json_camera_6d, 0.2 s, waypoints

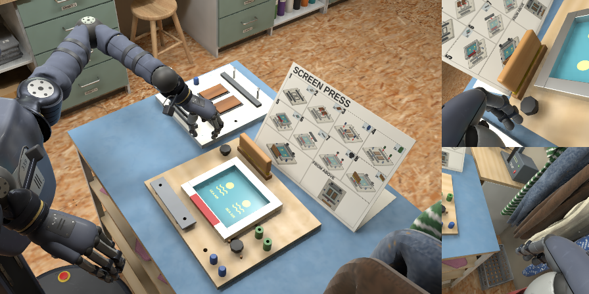R -238 198 824, 0 69 72, 99 11 -10, 96, tips 15 -12 123, 21 106 124, 4 106 125, -13 107 122, -28 104 102. L -50 -41 1409, 1 69 72, -100 -1 2, 41, tips 15 -19 124, 24 -75 126, 6 -75 126, -10 -40 66, -22 -39 59. Base. Camera 1933, 0 -69 -72
{"right": {"position": [-0.238, 0.198, 0.824], "rotation": [0.152, -0.715, 0.682, 0.988, 0.112, -0.103], "gripper": 0.096, "thumb": [0.015, -0.012, 0.123], "index": [0.021, 0.106, 0.124], "middle": [0.004, 0.106, 0.125], "ring": [-0.013, 0.107, 0.122], "little": [-0.028, 0.104, 0.102]}, "left": {"position": [-0.050, -0.041, 1.409], "rotation": [-0.025, 0.722, -0.691, -1.000, -0.013, 0.022], "gripper": 0.041, "thumb": [0.015, -0.019, 0.124], "index": [0.024, -0.075, 0.126], "middle": [0.006, -0.075, 0.126], "ring": [-0.010, -0.040, 0.066], "little": [-0.022, -0.039, 0.059]}, "base": [0.000, 0.000, 0.000]}

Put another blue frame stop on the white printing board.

{"right": {"position": [-0.238, 0.198, 0.824], "rotation": [0.152, -0.716, 0.682, 0.988, 0.112, -0.103], "gripper": 0.096, "thumb": [0.015, -0.012, 0.123], "index": [0.021, 0.106, 0.124], "middle": [0.004, 0.106, 0.125], "ring": [-0.013, 0.107, 0.122], "little": [-0.028, 0.104, 0.102]}, "left": {"position": [-0.042, -0.002, 1.372], "rotation": [-0.026, 0.721, -0.692, -1.000, -0.014, 0.022], "gripper": 0.041, "thumb": [0.015, -0.018, 0.124], "index": [0.024, -0.075, 0.126], "middle": [0.006, -0.075, 0.126], "ring": [-0.010, -0.040, 0.066], "little": [-0.021, -0.039, 0.059]}, "base": [0.000, 0.000, 0.000]}
